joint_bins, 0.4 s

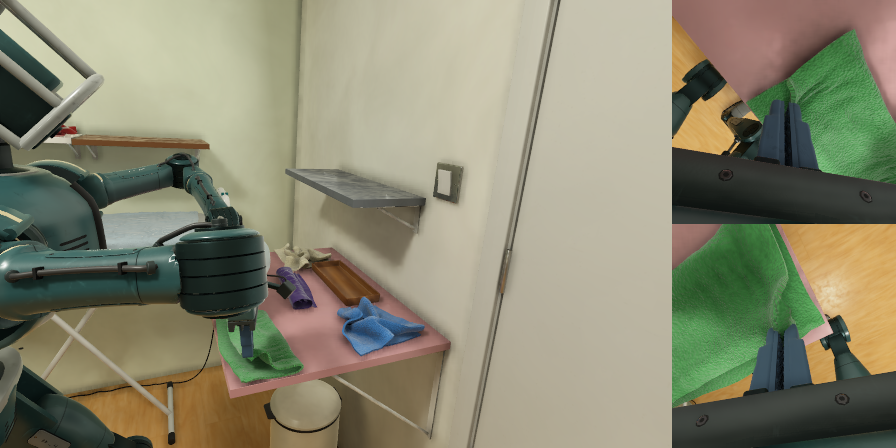R joints 102 33 -109 115 90 -74 -82, 400 -98 53, 8 0 -100, -29 -96 -2, 3. L joints 101 34 -108 116 89 -75 -54, 399 101 53, 8 0 -100, 70 -71 6, 2. Torso joints 331. Base. Camera 265 -758 490, 41 88 -26, 91 -40 7

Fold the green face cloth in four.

122 126 120 130 125 135 128 0 120 127 123 130 124 132 133 0 128 128 128 128
